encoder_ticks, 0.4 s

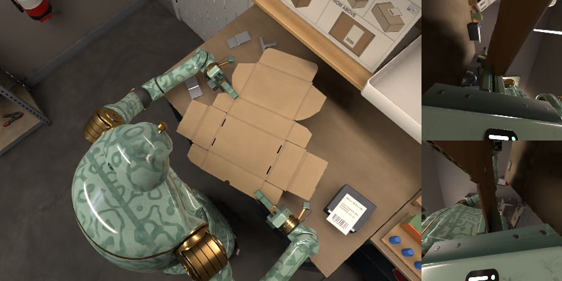R joints -4 34 5 113 156 -100 18, 323 -183 110, -4 100 3, 37 4 -93, 2. L joints 36 32 -21 85 156 -93 25, 492 133 153, -6 -100 5, -24 6 97, 3. Torso joints 308. Base. Camera 159 -331 1225, 14 34 -93, 77 -63 -12
1998,2435,2109,3339,3824,909,2258,2,2459,2410,1808,3011,3826,986,2330,3,308,0,0,2048

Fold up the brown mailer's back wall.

1969,2465,2110,3370,3800,967,2330,0,2472,2406,1812,3030,3780,986,2294,0,308,0,0,2048
